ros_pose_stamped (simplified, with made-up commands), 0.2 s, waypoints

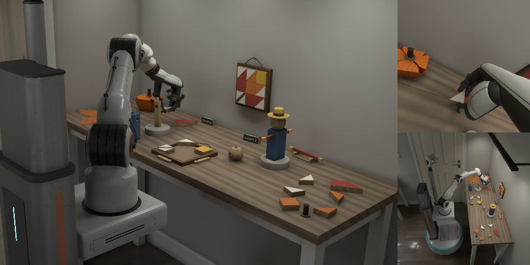R 713 502 874, 8 6 -100, 98 -19 7, 28, tips 21 41 177, 34 91 179, 9 90 177, -14 57 85, -30 57 77. Base. Camera -748 -1155 1499, 67 67 -32, 71 -70 3
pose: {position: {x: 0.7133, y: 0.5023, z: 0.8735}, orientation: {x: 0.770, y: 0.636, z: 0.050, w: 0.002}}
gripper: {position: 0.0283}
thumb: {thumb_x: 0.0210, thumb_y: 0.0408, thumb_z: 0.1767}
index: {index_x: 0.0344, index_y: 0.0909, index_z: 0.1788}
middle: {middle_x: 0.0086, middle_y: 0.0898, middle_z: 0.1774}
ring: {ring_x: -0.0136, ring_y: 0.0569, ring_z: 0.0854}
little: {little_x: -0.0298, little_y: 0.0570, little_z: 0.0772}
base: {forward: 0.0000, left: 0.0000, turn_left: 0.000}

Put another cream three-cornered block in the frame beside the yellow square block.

pose: {position: {x: 0.7180, y: 0.4737, z: 0.8948}, orientation: {x: 0.830, y: 0.545, z: 0.118, w: -0.004}}
gripper: {position: 0.0136}
thumb: {thumb_x: 0.0220, thumb_y: 0.0518, thumb_z: 0.1737}
index: {index_x: 0.0324, index_y: 0.0830, index_z: 0.1768}
middle: {middle_x: 0.0087, middle_y: 0.0869, middle_z: 0.1764}
ring: {ring_x: -0.0146, ring_y: 0.0579, ring_z: 0.0814}
little: {little_x: -0.0297, little_y: 0.0577, little_z: 0.0749}
